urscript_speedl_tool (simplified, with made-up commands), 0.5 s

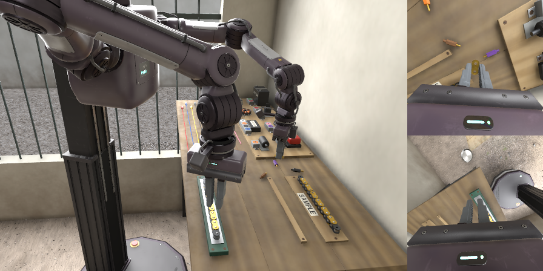R 34 403 513, 0 100 0, -95 0 33, 10. L 286 523 939, 0 100 0, 45 0 89, 15. Base. Camera 596, 1 44 90, 100 -2 0

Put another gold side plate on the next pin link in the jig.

right: speedl(in_tool([0.001, 0.000, 0.000, 0.00, 0.00, 0.00]), a=5)
right: rq_move(231)
left: speedl(in_tool([0.131, -0.239, 0.001, -0.01, 0.00, 0.85]), a=5)
left: rq_move(255)
set_base([0.000, 0.000, 0.000])
